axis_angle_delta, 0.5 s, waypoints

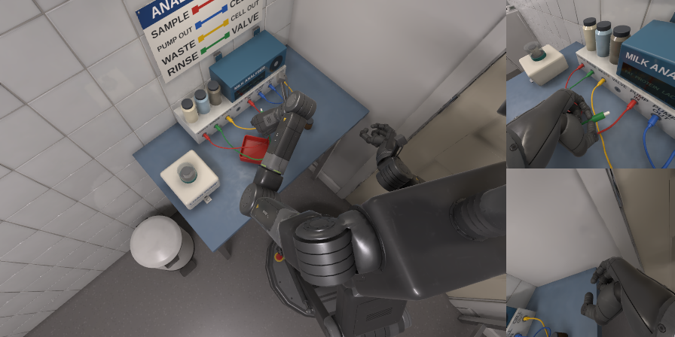R 360 -138 130, 87 31 -40, 26 -95 -18, 10, tips 17 30 106, 17 65 108, 7 44 74, -10 41 65, -22 39 59. L 503 177 78, 42 -15 -89, 6 -98 20, 0, tips 18 -36 106, 19 -53 108, 7 -45 64, -10 -42 56, -22 -41 51. Base. Camera -9 366 958, 36 -11 -93, -26 -96 1

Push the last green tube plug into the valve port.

right position: 0.0 0.0 0.0; gripper: 1.0; index: 0.0 0.1 0.0; middle: 0.0 0.0 0.0; ring: 0.0 0.0 0.0; little: 0.0 0.0 0.0
left position: 3.3 3.3 -3.5; rotation: -0.21 0.07 0.98 21.4; thumb: 0.0 -0.5 -0.3; index: 0.1 0.4 -0.2; middle: 0.0 0.0 0.0; ring: 0.0 0.0 0.0; little: 0.1 0.0 0.1
base: 0.0 0.0 0.0
